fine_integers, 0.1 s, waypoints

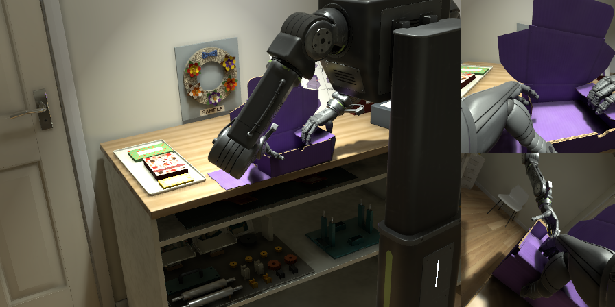R 407 -102 895, 3 27 -96, 9 96 27, 60, tips 13 3 105, 18 77 105, 3 72 105, -11 75 102, -23 73 92. L 420 78 910, 8 -76 -64, -100 -3 -9, 81, tips 13 23 96, 17 -82 105, 7 -98 101, -12 -86 102, -24 -83 88. Base. Camera -881 991 1597, 79 -47 -40, -53 -84 -7
40701,-10156,89494,1445,30958,4291,5952,1260,255,10452,1765,7735,10529,300,7199,10515,-1071,7492,10240,-2275,7287,9176,41972,7839,90983,17205,-17402,8967,8060,1317,2305,9642,1727,-8169,10533,712,-9846,10087,-1189,-8583,10186,-2353,-8343,8823,0,0,0

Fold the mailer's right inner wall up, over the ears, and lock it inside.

40705,-10148,88687,1445,30945,4178,4380,1459,3935,9801,1688,5600,10434,306,6539,10416,-1055,7016,10245,-2286,7278,9178,41955,7766,90873,17226,-17320,8865,8060,1302,2228,9681,1725,-8163,10536,357,-9624,10163,-1037,-8452,10241,-2352,-8343,8834,25,7,3
